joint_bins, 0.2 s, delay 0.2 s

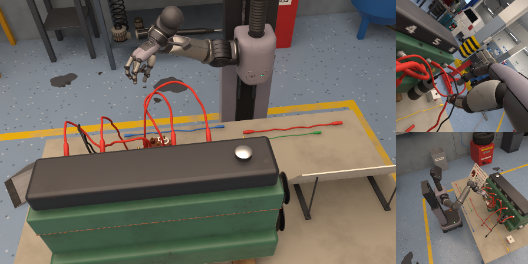R joints 149 61 76 77 -122 -100 47, 470 -447 438, 22 -24 -94, 58 -74 33, 3, tips 17 32 105, 18 67 105, 4 29 64, -10 65 102. Torso joints 582. Base. Camera 1351 -321 1102, -69 3 -72, 8 100 -4

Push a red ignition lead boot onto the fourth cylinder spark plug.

128 128 128 128 128 128 128 11 128 128 128 128 128 128 128 128 128 128 128 128 128 125 172 128
